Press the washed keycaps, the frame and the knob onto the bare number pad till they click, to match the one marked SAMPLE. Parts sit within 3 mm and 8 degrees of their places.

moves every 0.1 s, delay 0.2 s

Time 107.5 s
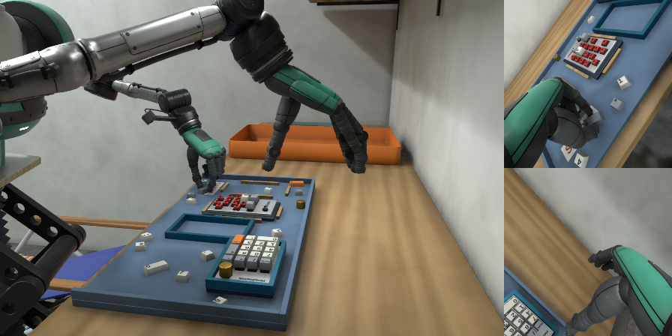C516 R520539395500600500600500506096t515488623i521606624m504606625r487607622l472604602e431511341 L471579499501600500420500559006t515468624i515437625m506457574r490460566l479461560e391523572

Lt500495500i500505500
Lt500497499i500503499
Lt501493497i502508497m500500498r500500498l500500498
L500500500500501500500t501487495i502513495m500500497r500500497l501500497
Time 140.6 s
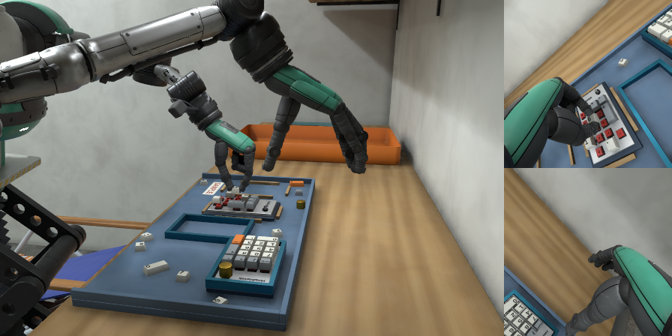C516 R520539394500600500600500506096t515488623i521606624m504606625r487607622l472604602e431511341 L491568465501600500402501519001t515464624i516440625m507456563r490458556l478459551e432512549

L500500500
hold
L499500500
L499503500500498500500e501498499
L499506501500497500500
L499508500
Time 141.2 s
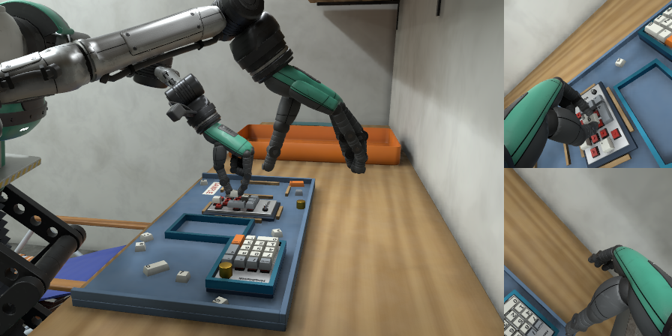C516 R520539395500600500600500506096t515488623i521606624m504606625r487607622l472604602e431511341 L491569464501600500402501519002t515464624i516440625m507455563r490457556l478458551e433513548

L499508500t502490497i502510497
L500506500t501496499i501503499
Lt500501500i500499500
hold
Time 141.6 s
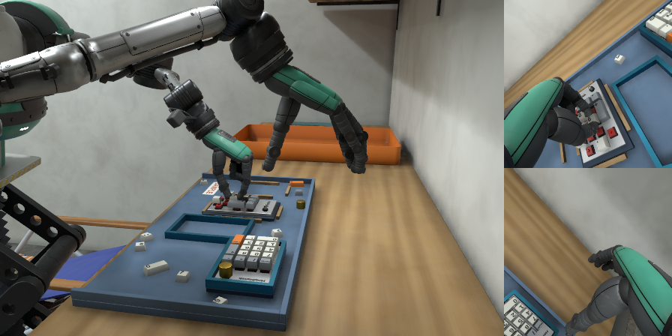C516 R520539394500600500600500506096t515488623i521606624m504606625r487607622l472604602e431511341 L491572464501600500401501516002t515464624i516440625m507455563r490457556l478458551e433514547

Lt499502500i499498500
Lt500502500i500498500
Lt500508500i500494500m500500502r500501501l500501501
Lt500510500i500493500r500501502
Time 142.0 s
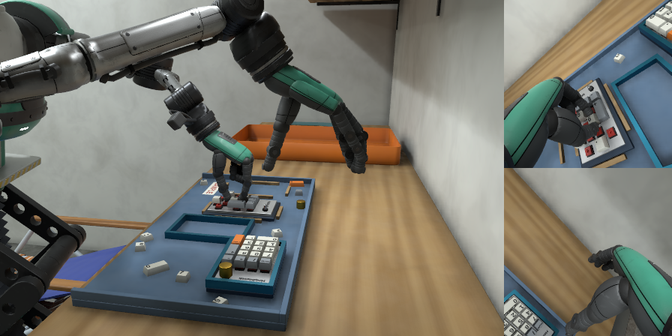C516 R520539394500600500600500506096t515488623i521606624m504606625r487607622l472604602e431511341 L491573464501600500401501516004t515466624i515438625m507455563r490457556l478458551e433514547

Lt499510500i499492500m499501505r500502506l501502505
Lt499507500i499494500m499500506r500501504l501501504
L500497500501500501500t500502500m499500506r500503504l501501506
L500491500501500503500i500501500r500502503
